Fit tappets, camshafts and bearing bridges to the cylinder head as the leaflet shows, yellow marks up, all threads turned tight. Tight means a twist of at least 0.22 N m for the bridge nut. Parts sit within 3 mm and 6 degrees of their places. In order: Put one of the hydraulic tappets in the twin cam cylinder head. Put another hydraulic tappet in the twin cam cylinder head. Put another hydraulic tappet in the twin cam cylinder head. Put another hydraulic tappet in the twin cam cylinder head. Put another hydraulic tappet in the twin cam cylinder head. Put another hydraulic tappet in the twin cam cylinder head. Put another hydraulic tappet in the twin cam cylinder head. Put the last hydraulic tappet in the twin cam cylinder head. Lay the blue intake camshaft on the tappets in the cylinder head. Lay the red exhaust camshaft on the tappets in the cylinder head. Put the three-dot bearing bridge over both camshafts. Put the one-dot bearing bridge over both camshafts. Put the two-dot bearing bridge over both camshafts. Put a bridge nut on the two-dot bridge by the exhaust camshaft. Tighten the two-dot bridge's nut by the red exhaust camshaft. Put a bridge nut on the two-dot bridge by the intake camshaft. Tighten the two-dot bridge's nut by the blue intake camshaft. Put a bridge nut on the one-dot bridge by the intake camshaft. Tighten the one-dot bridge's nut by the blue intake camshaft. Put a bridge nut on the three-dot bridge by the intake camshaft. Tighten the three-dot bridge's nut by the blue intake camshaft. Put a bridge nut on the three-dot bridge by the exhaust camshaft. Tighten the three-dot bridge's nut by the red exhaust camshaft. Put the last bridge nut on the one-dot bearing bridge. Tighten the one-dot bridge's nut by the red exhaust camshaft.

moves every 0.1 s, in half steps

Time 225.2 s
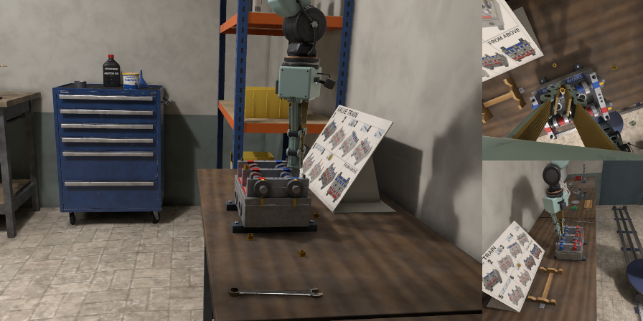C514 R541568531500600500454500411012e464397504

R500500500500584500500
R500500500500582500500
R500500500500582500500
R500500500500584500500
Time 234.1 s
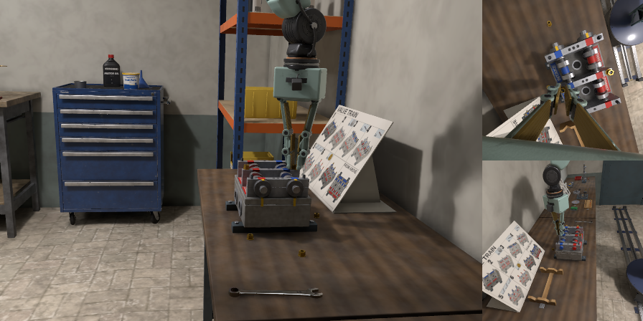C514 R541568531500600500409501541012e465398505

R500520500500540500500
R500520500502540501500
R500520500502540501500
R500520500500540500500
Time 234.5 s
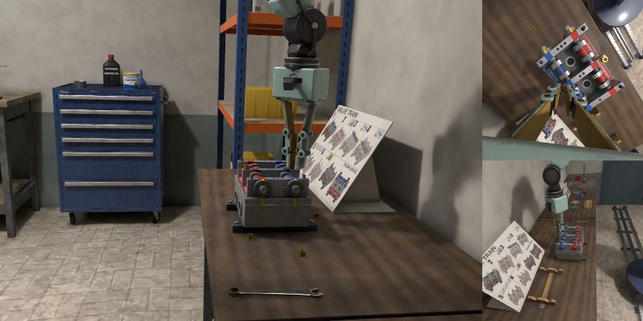C514 R541568531500600501422500562013e465398504

R498520499500534500500
R498520499500520500500
hold
hold
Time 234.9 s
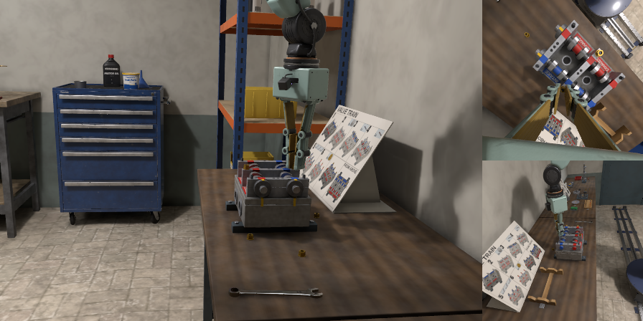C514 R541568531501600501432500573014e465397504

R498510499
R498502499499502502510
R498500499
hold
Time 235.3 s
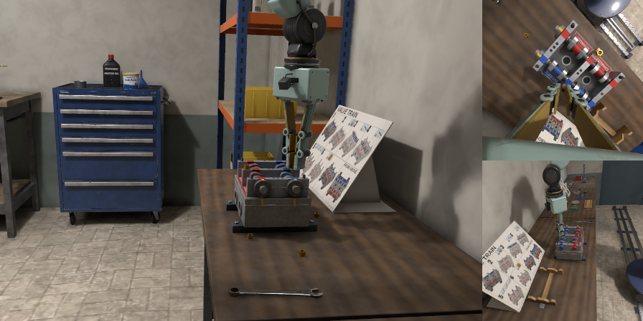C514 R541568531500600500433500574019e465397504

hold
hold
hold
hold
R500490500
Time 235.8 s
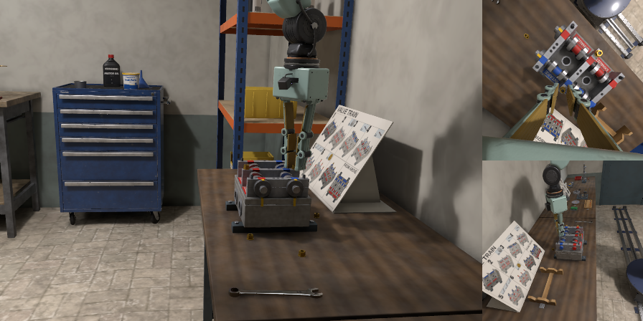C514 R541568531500600500433500574024e465397504

R502476501500498500500
R506458502500490500500
R512450504500482500510
R522460504500468500500
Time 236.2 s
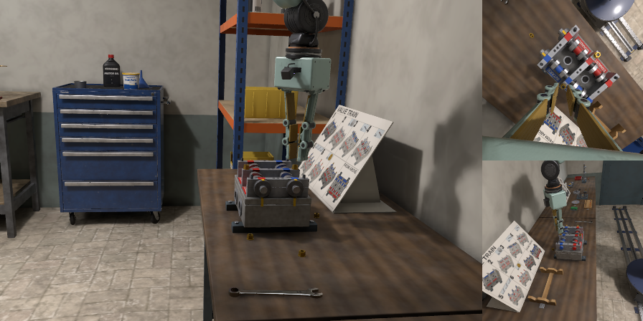C514 R542561532500600500428500569024e462394503

R531478505500452500500
R540496509500438500500
R546506511500430500500
R546526511500430500500
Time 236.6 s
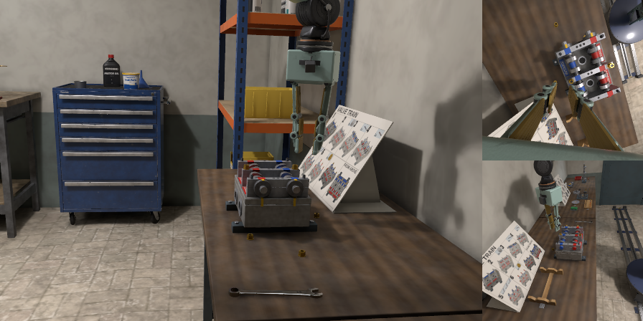C514 R550558533500600500406500533034e465397504

R545548510500434500500
R533574509501446498500
R527592507501460496500
R516598505501476496500
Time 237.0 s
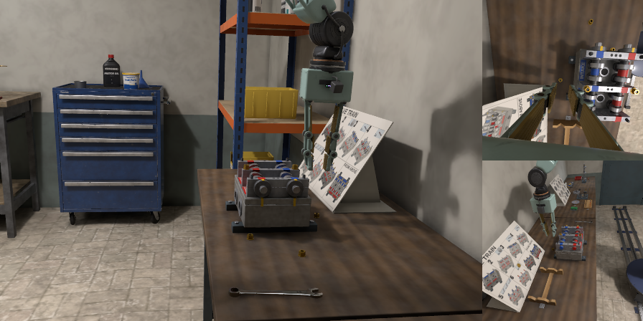C514 R557572535499600500400499493034e473411506

R508594503501486496500
R503586500
R500572500
R500554500
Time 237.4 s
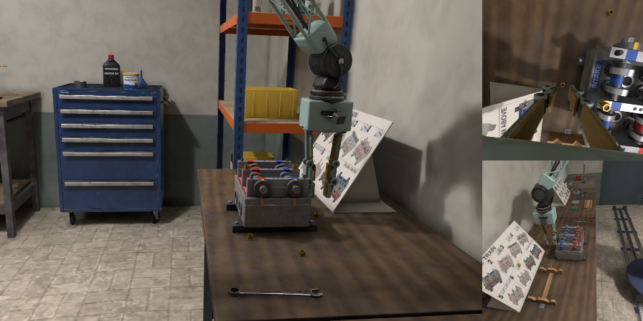C514 R559590535500600500401500487034e479423508

R499536502
R500518500
R500508500
hold
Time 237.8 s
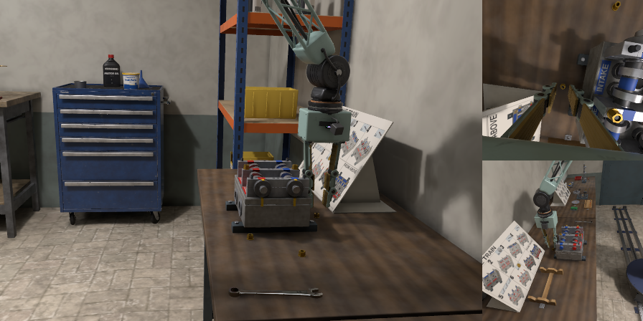C514 R559595535500600500401500487034e480426509

hold
hold
R500510500500504500500
R500522500500508500500
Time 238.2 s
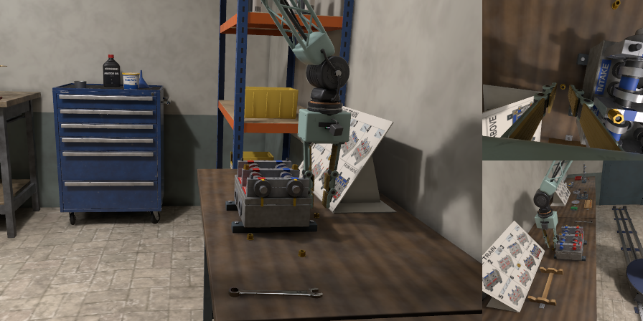C514 R559596535501600500401500489034e480426509

R500532500500510500500
R500530500500510500500
R500524500500510500500
R500520500500508500500
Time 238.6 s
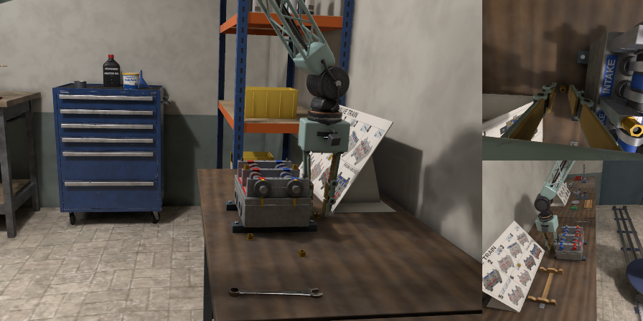C514 R559602535500600500400500496034e482431509

hold
R500502500500502500500
hold
R500500500500500500466
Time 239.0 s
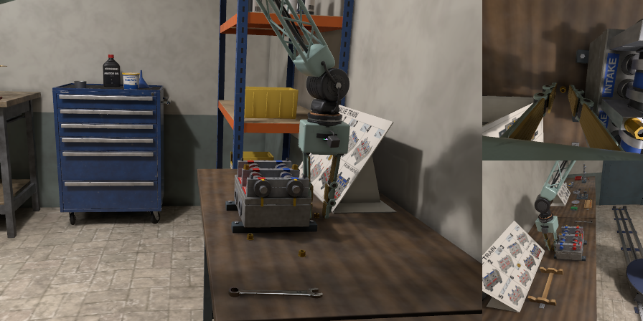C514 R559603535500600500400500498034e483432509

hold
hold
hold
hold
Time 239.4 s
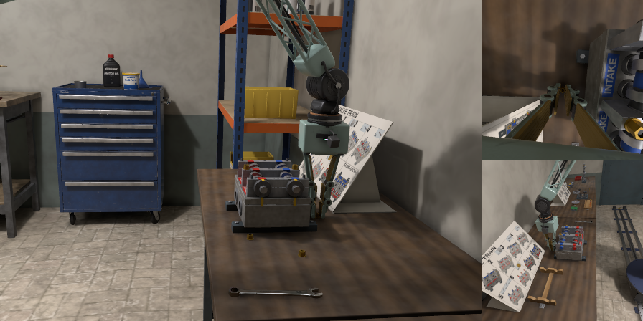C514 R559603535500600500400500497012e483432509

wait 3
R500496500
R500488500500498500500
R497470500500490500500
R496454502500480500500
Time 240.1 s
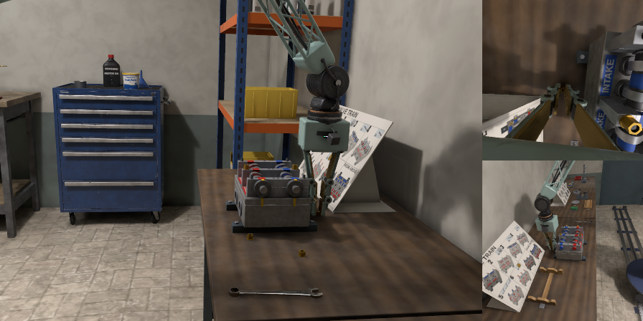C514 R559601535500600500400500496012e482429509

R494442505500464500500
R493438507499448502500
R491438509499436502500
R490438510500430503500
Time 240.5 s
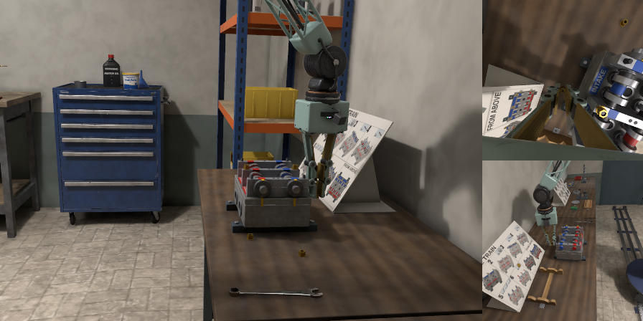C514 R557587537501600500408501460012e477419509

R489438509500428503500
R490436510499426502500
R490436510499426502500
R489438509499426502500
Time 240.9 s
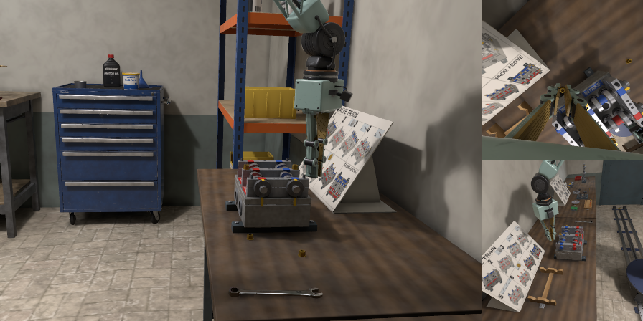C514 R555574539501600500442501418012e472410509

R489444509499426502500
R490450510499426502500
R490464510499426502500
R490478510499426502500
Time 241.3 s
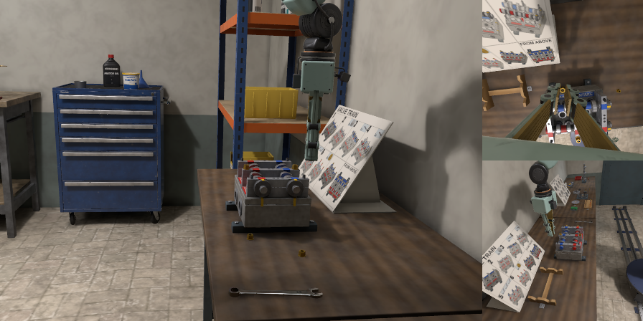C514 R552563541501600500494500400012e467403509

R489492509502426501500
R489500509502426501500
R490500510500426500500
R490500510500428500500
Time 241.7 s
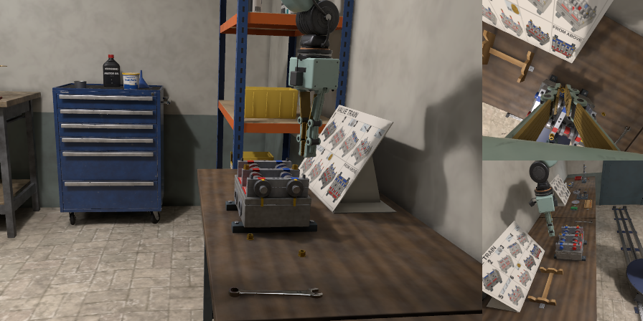C514 R550562543500600500541500409012e466402510

R489500509500428500500
R489500509500426500500
R489500509500426500500
R490500510500428500500
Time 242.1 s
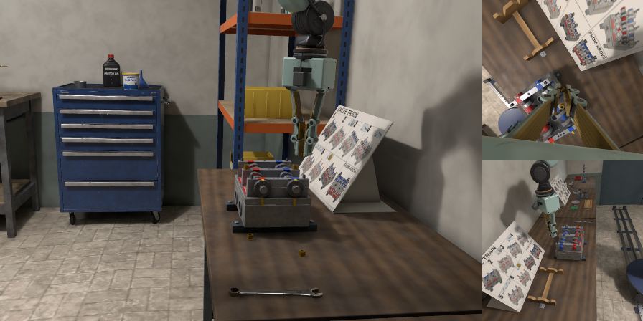C514 R548562545500600500586500449012e465401511

R490500510500428500500
R490498510500426500500
R490500510500426500500
R489500509500426500500
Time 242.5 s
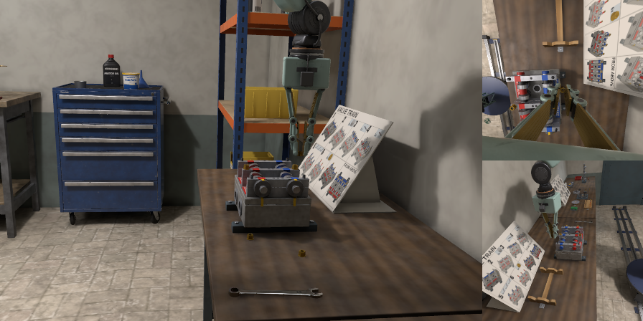C514 R546562547500600500600500501012e463400512

R489500509500426500500
R489500509500426500500
R489500509500426500500
R489500509499426502500
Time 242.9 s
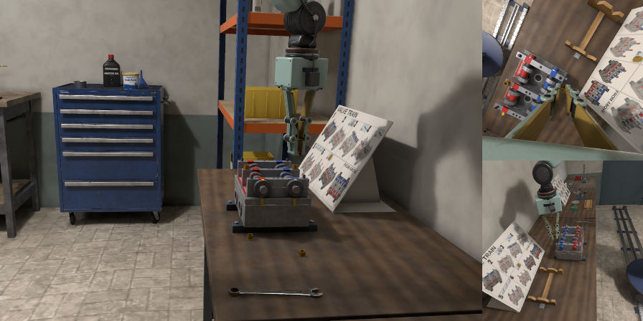C514 R543562549500600500585500553012e462399514

R490500510500426500500
R490500510500426500500
R489500509500426500500
R489500509500428500500
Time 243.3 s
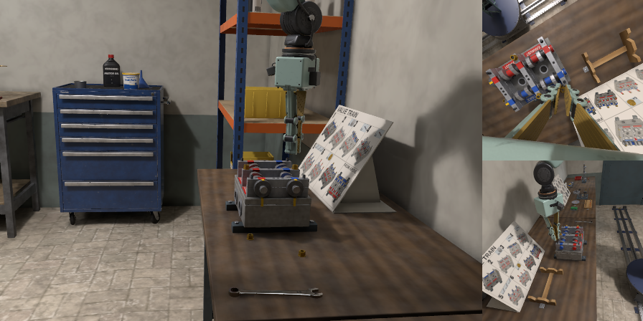C514 R541562551500600500544500590012e461398515

R490502510502428501500
R490500510502430501500
R491500509500438500500
R493500507500450500500
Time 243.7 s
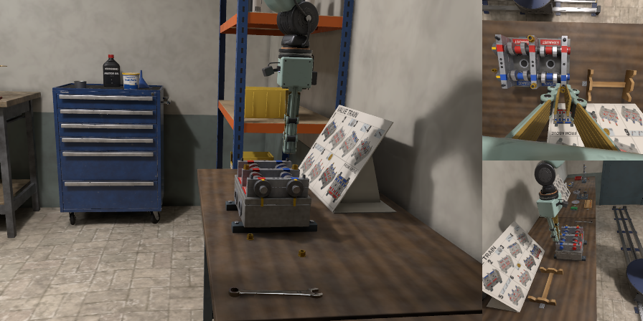C514 R539562553500600500495500600012e460398516

R495500504500464500500
R496500502500478500500
R499502502500490500500
R500506500
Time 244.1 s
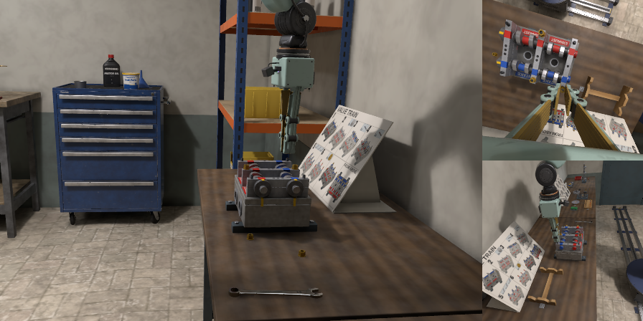C514 R538562554500600500476500597012e460397517

R500508500
R500506500500498500500
R500504500
hold
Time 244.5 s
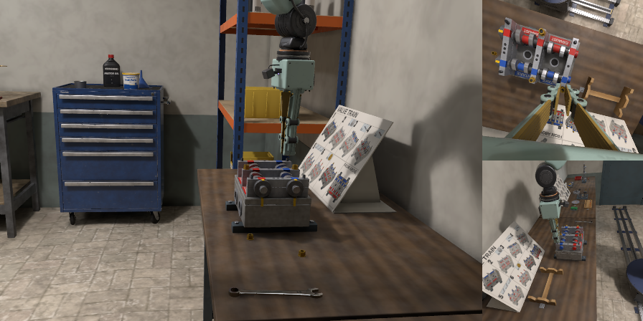C514 R538564554500600500475500597012e460398517

R500502500
hold
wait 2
R500504500
R500508500
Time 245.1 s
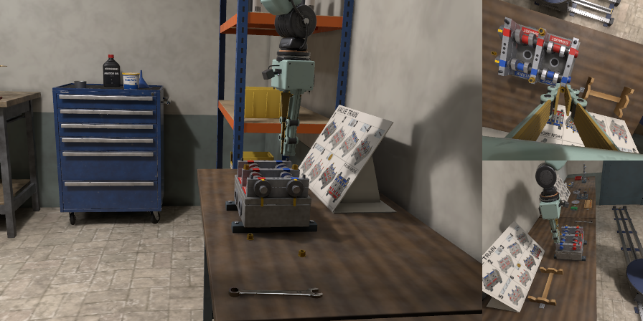C514 R538564554500600500475500597012e460399517

R500512500
R500512500
R500510500
R500506500500506500500
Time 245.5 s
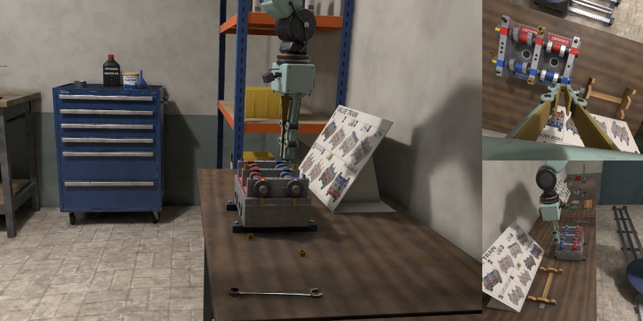C514 R538567554500600500475500597012e461400517

R500504500500534500500
R500504500500564500500
R500504500500580500500
R500504500500582500500
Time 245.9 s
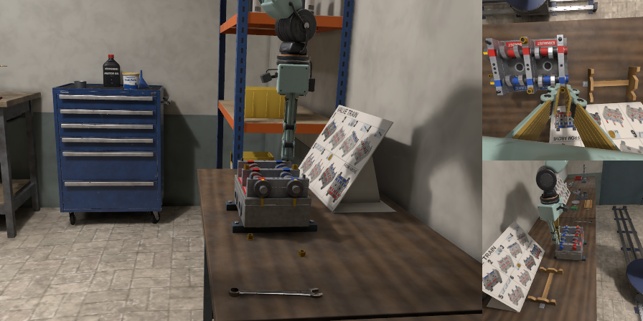C514 R538567554500600500514500599012e461400517

R500504500500582500500
R500504500500582500500
R500504500500582500500
R500502500500582500500
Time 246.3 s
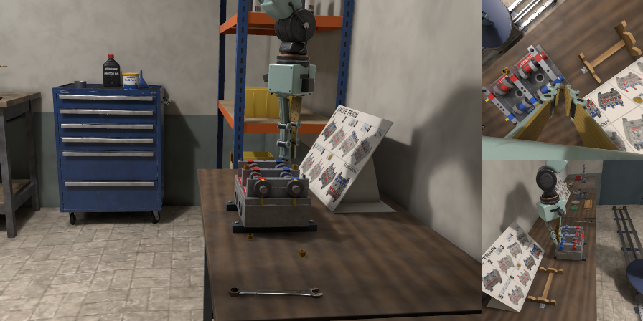C514 R538567554500600500567500574012e461400517

R500502500500582500500
R500502500500582500500
R500502500500584500500
R500502500500582500500
